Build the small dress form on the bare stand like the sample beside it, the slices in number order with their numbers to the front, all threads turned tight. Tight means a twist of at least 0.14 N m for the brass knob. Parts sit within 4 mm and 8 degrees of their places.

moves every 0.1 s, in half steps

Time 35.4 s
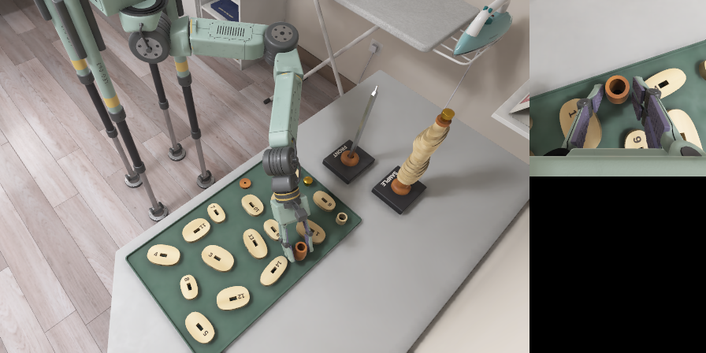C555 R530726347524576440407500464047e518661473

hold
R500502500
hold
R500500500500500500481
hold
hold
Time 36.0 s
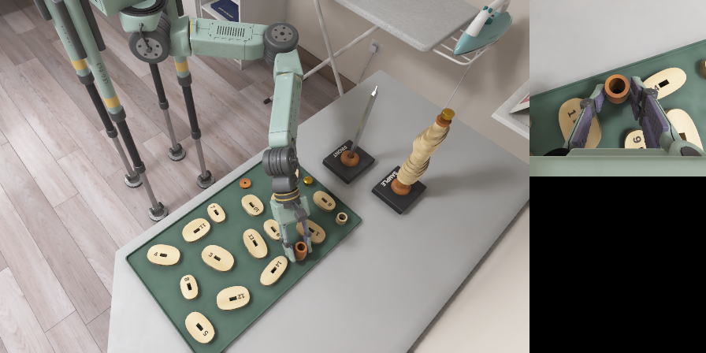C555 R530726347524577440407500463037e518661473

hold
hold
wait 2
R500500500500500500490
hold
hold
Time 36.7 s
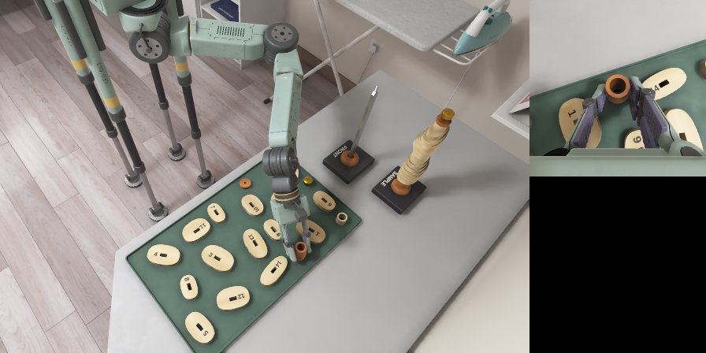C555 R530726347524577440407500463036e518661473

hold
hold
R502480501
R502456504
R507430510e500452517
R513416519500498500500
